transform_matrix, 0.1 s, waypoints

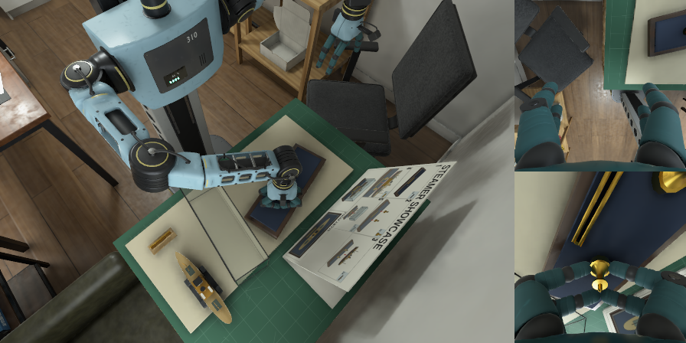R 535 -23 853, 9 -9 -99, 69 72 0, 17, tips 19 -17 109, 19 17 109, -19 8 104, -19 -8 104. L 378 366 1084, 0 0 -100, 0 -100 0, 112, tips 19 66 131, 19 -66 131, -19 -66 131, -19 66 131. Base. Camera 702 -278 1687, -32 30 -90, 69 72 0
right matrix: -0.715 0.693 0.093 0.535 0.688 0.721 -0.087 -0.023 -0.128 0.002 -0.992 0.853; gripper: 0.017; thumb: 0.019 -0.017 0.109; index: 0.019 0.017 0.109; middle: -0.019 0.008 0.104; ring: -0.019 -0.008 0.104
left matrix: 1.000 0.000 -0.001 0.378 0.000 -1.000 -0.001 0.366 -0.001 0.001 -1.000 1.084; gripper: 0.112; thumb: 0.019 0.066 0.131; index: 0.019 -0.066 0.131; middle: -0.019 -0.066 0.131; ring: -0.019 0.066 0.131
base: 0.000 0.000 0.000

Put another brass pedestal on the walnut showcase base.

right matrix: -0.174 0.984 0.026 0.524 0.976 0.176 -0.130 -0.028 -0.133 0.003 -0.991 0.852; gripper: 0.002; thumb: 0.019 -0.010 0.104; index: 0.019 0.005 0.102; middle: -0.019 0.007 0.103
left matrix: 1.000 0.000 -0.001 0.378 0.000 -1.000 -0.001 0.365 -0.001 0.001 -1.000 1.084
base: 0.000 0.001 0.001
